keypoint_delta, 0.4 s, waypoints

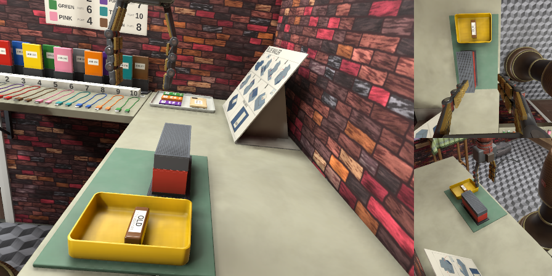R -105 85 506, 0 100 0, -100 0 -4, 76. Camera 286, 4 35 94, 99 -12 0

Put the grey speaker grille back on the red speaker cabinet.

R499498500500500500500499500
